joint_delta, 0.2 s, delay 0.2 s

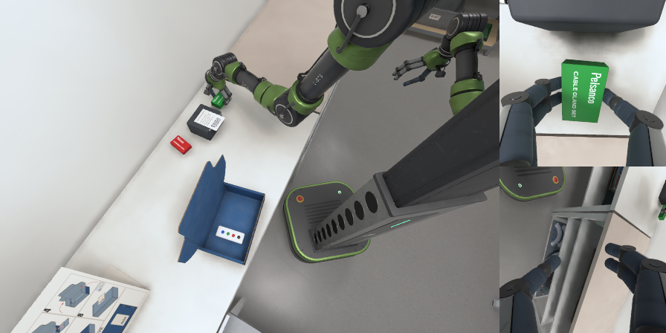R joints 16 -16 124 -4 -106 -97, 362 -222 173, 13 58 -81, 12 80 59, 60, tips 0 -39 145, 12 38 147, -12 38 147. L joints 33 13 73 -13 -48 -158, 513 526 54, 0 -2 -100, 65 76 -1, 46, tips 0 31 145, 12 -32 147, -12 -32 147. Torso joints 805. Base. Camera -255 476 903, 42 -3 -91, -16 -99 -4

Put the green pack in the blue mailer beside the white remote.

R500500500500500500501t500500500i500500500m500500500 L527421756519255583485t500490498i500509498m500509498
